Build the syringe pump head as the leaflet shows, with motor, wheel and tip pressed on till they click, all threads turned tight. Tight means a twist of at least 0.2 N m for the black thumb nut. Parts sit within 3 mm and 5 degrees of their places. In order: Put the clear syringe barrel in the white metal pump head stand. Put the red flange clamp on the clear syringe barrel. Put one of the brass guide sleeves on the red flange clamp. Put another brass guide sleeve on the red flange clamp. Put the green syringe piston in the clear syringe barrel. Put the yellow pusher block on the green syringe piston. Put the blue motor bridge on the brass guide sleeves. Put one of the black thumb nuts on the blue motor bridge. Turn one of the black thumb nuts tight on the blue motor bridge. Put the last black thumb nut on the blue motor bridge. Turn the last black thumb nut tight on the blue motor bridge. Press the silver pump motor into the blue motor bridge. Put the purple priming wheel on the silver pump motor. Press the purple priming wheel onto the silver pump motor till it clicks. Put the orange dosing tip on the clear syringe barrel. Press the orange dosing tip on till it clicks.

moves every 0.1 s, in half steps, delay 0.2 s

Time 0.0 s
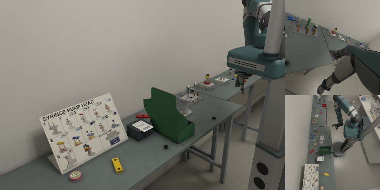C523 R651636573500600500513500599096t515488623i521606624m504606625e657506586

hold
R500496517497498500500
R499492544490498502500
R490482568484494502500
R476468582482488502500
R456454580482482502500
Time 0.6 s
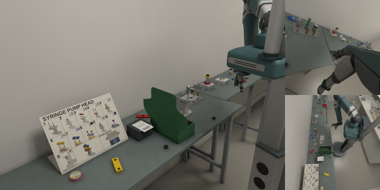C523 R650634581499600494511506599096t515488623i521606624m504606625e654496583

R439446572483478500500
R427444558484476499500
R420442545486476500500
R413440532487476499500
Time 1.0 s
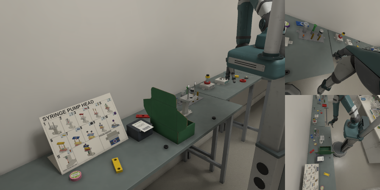C523 R639624595501598482496518598096t515488623i521606624m504606625e644479573

R408440520489476500500
R405442508490474499500
R404442501490474499500
R405444494490474499500
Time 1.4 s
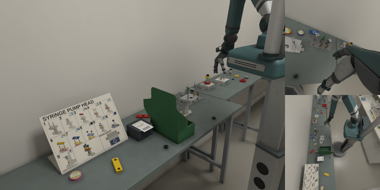C523 R621612600506596474479527594096t515488623i521606624m504606625e634469563

R409444487491476497500
R421452481493480499500
R435462481496484499500
R459476485496490499500
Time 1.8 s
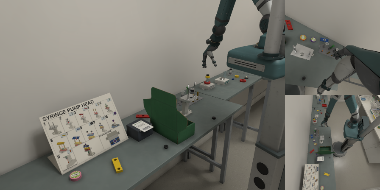C523 R604600597513595470463533587096t515488623i521606624m504606625e627462553

R480490495
hold
R499502499500500500500
hold
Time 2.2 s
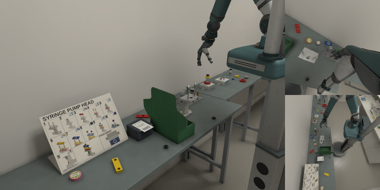C523 R599597596515594469460534585096t515488623i521606624m504606625e625461550

B503500505
B509500518
B518501536
R496500504 B526501553
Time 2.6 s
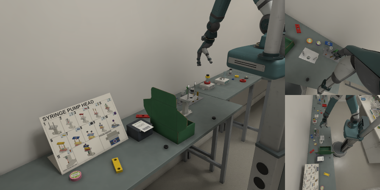C523 R596597595515594469458534584096t515488623i521606624m504606625e623461551

B532502563
B534502568
R499500498 B534502567
R500500497 B531502560
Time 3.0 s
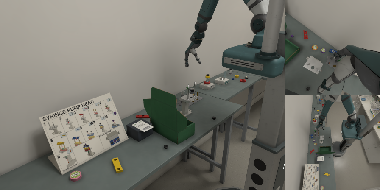C523 R572597595520594472444534575096t515488623i521606624m504606625e607461555

B525501549
B517501533
R504500500 B508500516
B501500507
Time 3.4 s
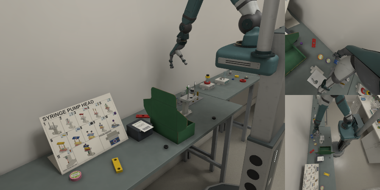C523 R552597591524594476434535566096t515488623i521606624m504606625e592461557

R504498500 B496500509
B494500519
R499500498 B493500529
B492500537
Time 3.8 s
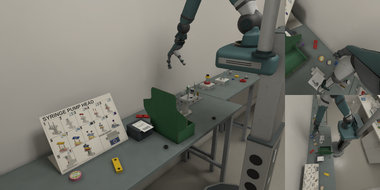C523 R551597588525594476431534564096t515488623i521606624m504606625e592461555

R499500498 B490500544
B488500551
B486500558
B485499564
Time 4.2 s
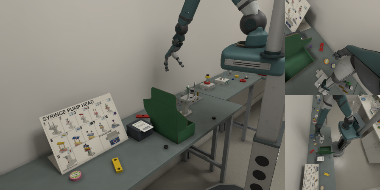C523 R545597574528594480424534555096t515488623i521606624m504606625e590461546

B484499570
B483499575
R500500500 B481499579
R500498498 B480499582
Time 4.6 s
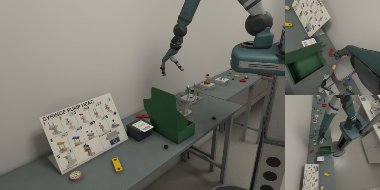C523 R540597550531594485415534539096t515488623i521606624m504606625e589461532

B480499585
R500500500500498500500 B480498587
B480498589
R500500500 B479498587
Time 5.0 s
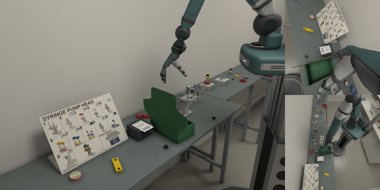C523 R540597520534594494408534517096t515488623i521606624m504606625e592461514

B479498586
B480498584
B481498581
B482498577
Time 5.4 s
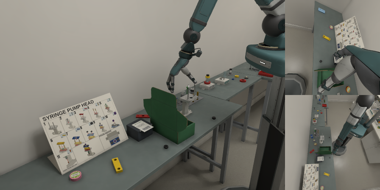C523 R548597490534594503406534494096t515488623i521606624m504606625e600461497

B483499573
B484499567
B485499562
R499500502 B486499557
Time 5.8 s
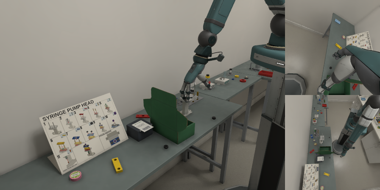C523 R560597467533594510410534474096t515488623i521606624m504606625e609461485

B488499549
B490499541
B492499534
B494499526
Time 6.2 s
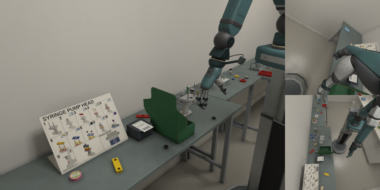C523 R572597452531594515415534461096t515488623i521606624m504606625e618461478

R499500501500502500500 B496499517
B498500509
hold
hold
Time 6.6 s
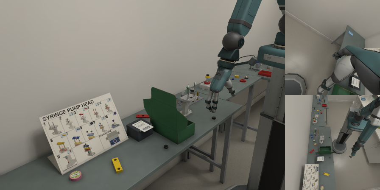C523 R576597448530594516417534456096t515488623i521606624m504606625e621461475

hold
R500500500
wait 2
E498500
E484497
